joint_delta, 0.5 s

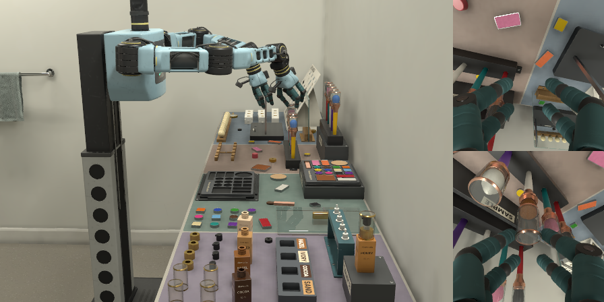R joints 87 -8 -88 50 79 -61 -76, 604 150 1043, 35 34 -87, -71 70 -1, 28, tips 19 -22 131, 19 22 132, -19 18 131, -19 -18 131. L joints 96 69 -102 117 70 -75 -24, 493 300 1011, 33 9 -94, -25 97 1, 38, tips 18 28 132, 19 -27 131, -19 -27 131, -19 27 131. Torso joints 763. Base. Camera 487 -1909 1424, -7 96 -27, 100 7 -2

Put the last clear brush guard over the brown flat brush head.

R470497488493481527502497t500501500i500498499m500502500r500498500 L500500500500500500500501t500500500i500500500m500500500r500500500 B500500500
